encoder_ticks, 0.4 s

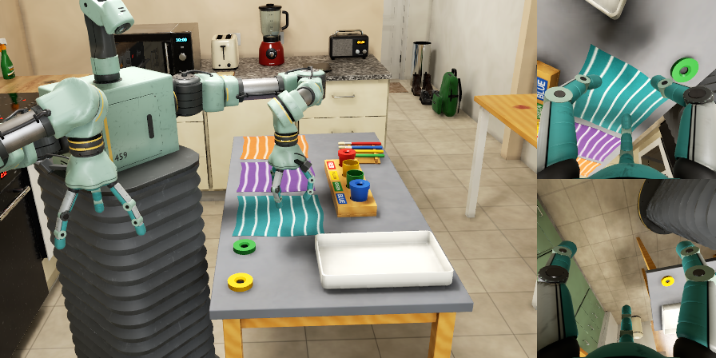R joints 102 56 -74 132 -116 132 121, 342 -249 252, 0 0 -100, 0 100 0, 142, tips 0 -82 147, 71 41 147, -71 41 147. L joints 86 65 -85 135 -128 113 -44, 351 285 115, 1 1 -100, 23 -97 -1, 78, tips 0 47 146, 41 -24 147, -41 -23 146. Torso joints 390. Base. Camera 1195 -689 739, -62 67 -41, 74 67 -3
3205,2689,1207,3544,731,3549,3421,142,0,-82,147,71,41,147,-71,41,147,3022,2783,1080,3582,589,3331,1550,78,0,47,146,41,-24,147,-41,-23,146,390,0,0,2048

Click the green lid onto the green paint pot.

3205,2690,1207,3545,731,3549,3422,142,0,-82,147,71,41,147,-71,41,147,2995,2587,1107,3662,562,3380,1796,79,0,47,146,41,-24,147,-41,-24,146,390,0,0,2048
